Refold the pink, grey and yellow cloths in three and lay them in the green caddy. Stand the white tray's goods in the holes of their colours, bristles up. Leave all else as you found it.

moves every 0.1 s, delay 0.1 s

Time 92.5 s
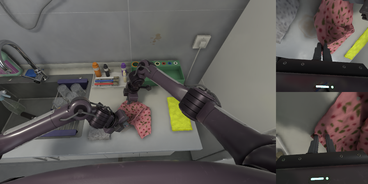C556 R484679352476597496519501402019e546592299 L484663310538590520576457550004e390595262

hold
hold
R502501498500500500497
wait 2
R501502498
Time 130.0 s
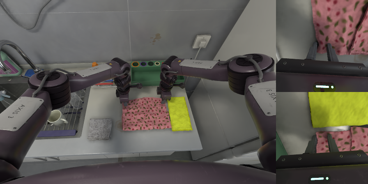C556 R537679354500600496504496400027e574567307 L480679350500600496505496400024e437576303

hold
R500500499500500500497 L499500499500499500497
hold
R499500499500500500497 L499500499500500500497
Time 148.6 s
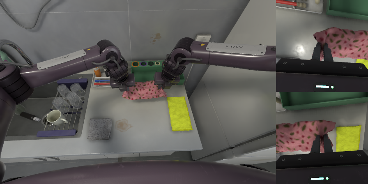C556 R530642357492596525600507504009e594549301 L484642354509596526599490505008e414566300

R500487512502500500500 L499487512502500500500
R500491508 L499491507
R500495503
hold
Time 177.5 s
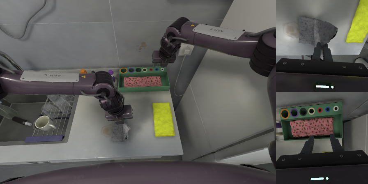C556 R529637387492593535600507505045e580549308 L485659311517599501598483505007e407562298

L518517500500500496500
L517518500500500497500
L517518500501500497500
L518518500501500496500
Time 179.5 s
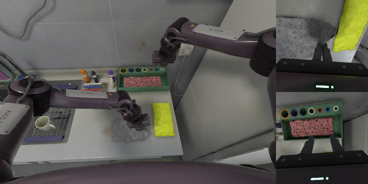C556 R529637387492593535600507505045e580549308 L508682312531595501595469505004e422579299

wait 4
L499499499
L498500499
L498500499
hold
hold
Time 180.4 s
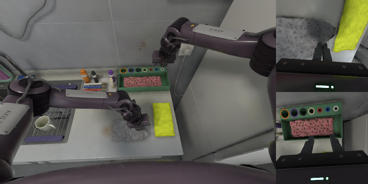C556 R529637387492593535600507505045e580549308 L508683312532595501595468505004e422579298

L501504499501500501500
L502509500
L503509500
L502506499501500500514
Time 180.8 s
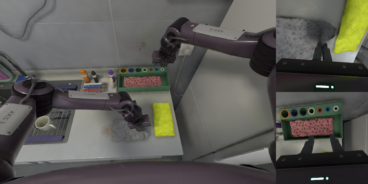C556 R529637387492593535600507505045e580549308 L509686312531595501595469505004e424581298

L502503499
L503500499500500500526
L504497499
L505495499500500500511e507496504
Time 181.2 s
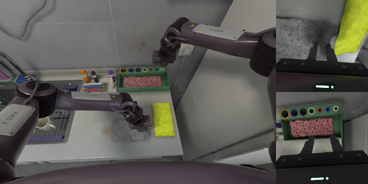C556 R529637387492593535600507505045e580549308 L511686312530595502595469505034e426582298

L505492500
L504488500
L501482499500500503500
L498476499500499506504
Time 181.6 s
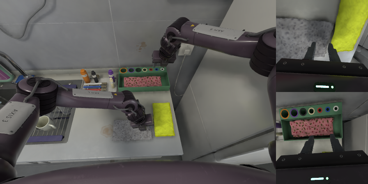C556 R529637387492593535600507505045e580549308 L512680312528596502596472505038e427578300

L494473498499496507500
L490474497497492506500
L492484497498494504500
L496495498
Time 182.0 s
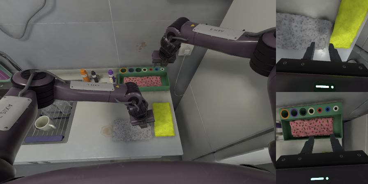C556 R529637387492593535600507505045e579549308 L509671312520598501597480513038e427574302

L499499499
hold
R499499497 L499499499500499500500
R498501491499503500500 L494498498499497500500
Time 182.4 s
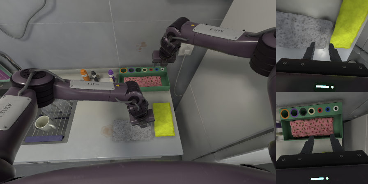C556 R529637387492593535600507504045e580549307 L509671312520598501597480514038e427573302

R497503483498506501500 L489497497499495501500
R496505475498508501500 L483495496499492502500
R495506470497511501500 L479494497498489502503
R495507466496513501500 L477494496498487503500
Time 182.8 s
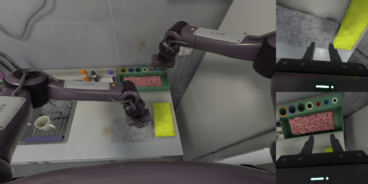C556 R527640376495595532599509489045e583550306 L501669311517599501594483528038e422573301

R494509464496513502500 L475495495498485503500
R494510465496514502500 L476496495497485503500
R495510465495514502500 L478497495497486503500
R494510466495514502500 L480498496498486503500
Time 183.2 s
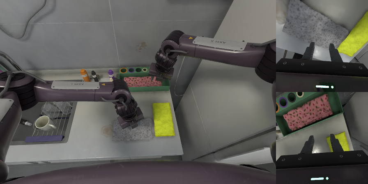C556 R525644362498596527595510470045e586554305 L492667310513599501587488547041e415573299

R495510468496514502500 L481499496498485503500
R494511469496514502500e499507500 L483500495498485502500
R494510471496515502500e497505501 L484501494499485502503
R494510471497515502500e497509500 L484502494499485502500
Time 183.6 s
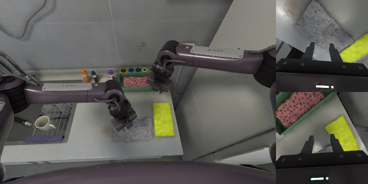C556 R522650348500598521584511447045e586557305 L483668308509600501572493569041e409573296

R495510472497515502500 L484503494499485502500
R495511473497515502500 L486503494499486502500
R494511474497514502500 L487503494499486502500
R494511474497514502500 L487504493499485502500e493501496
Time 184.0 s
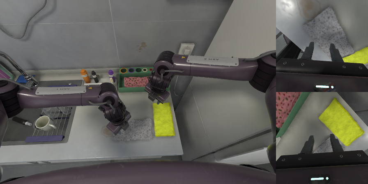C556 R520655336501599516569511429045e586562304 L477670305506600501555496583044e405575293

R494511474497515502500 L487505493499485502500e495501497
R495512474497515503500 L488505494500485502500
R495513475497514503500 L489505494500485502500
R495514475497514502500 L491505494499485502500
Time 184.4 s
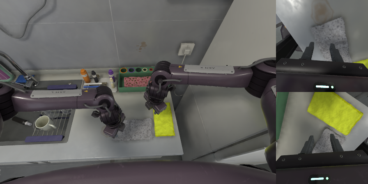C556 R518660325500599512551510414045e586567303 L472672303502600501534498594044e403576291

R496515474497515502500 L492506495499486502500
R496516474497515502500 L492506496500487502500
R497517474498515502500 L493506496501487501500
R497520473499515501500e497513496 L494508496502488500500
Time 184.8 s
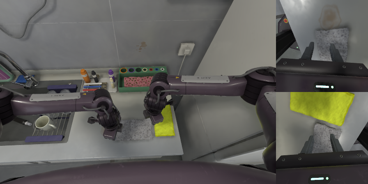C556 R516668314500600508529508405045e585574301 L469675302500600502514498599044e401578289

R497522474499514501500 L495509496503489500500
R497522476499513501500 L496509497503490500500
R498521479499512501500 L497509497502491500500
R499517483499510501500 L498507498502493500500
